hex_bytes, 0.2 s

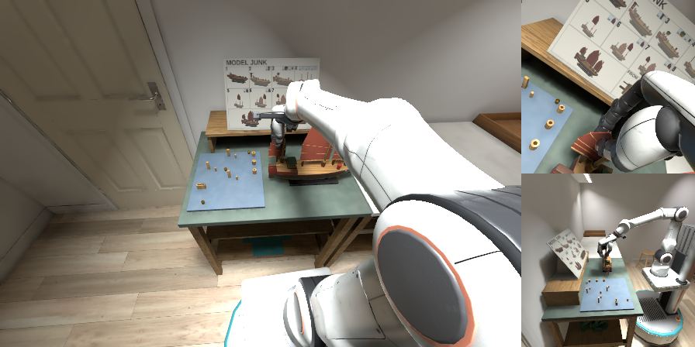R 66 451 594, -4 99 11, -7 -11 99, 0, tips 21 55 176, 32 73 178, 9 73 177, -14 60 80, -30 55 76. Base. Head -8 47. Camera 648, 0 73 68, 100 0 0

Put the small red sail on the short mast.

800800800800800800FFF7F37F18017FE81C80080582E8038047ED80A7FD80A7F4800800800800800
